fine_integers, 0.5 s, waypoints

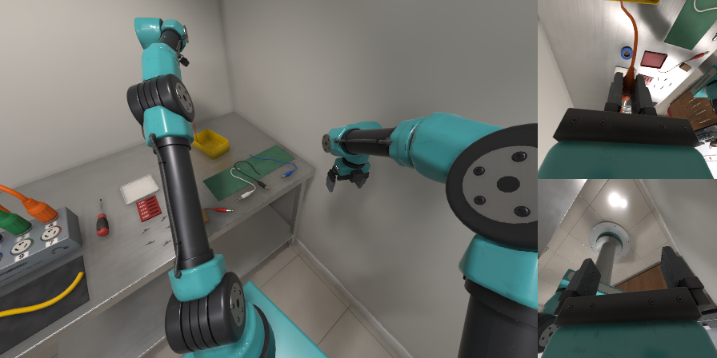R 551 158 150, 0 0 -100, 77 -64 0, 94. L 368 858 331, -8 -2 -100, -11 -99 3, 17. Camera 31 53 650, 53 46 -72, 65 -76 0
55078,15806,15013,-28464,-13283,-2,9400,36751,85793,33051,31058,-1677,-1204,1655

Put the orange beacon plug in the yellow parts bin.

55078,15814,15009,-28468,-13285,1,9400,39739,86141,18796,28506,-10248,-928,0
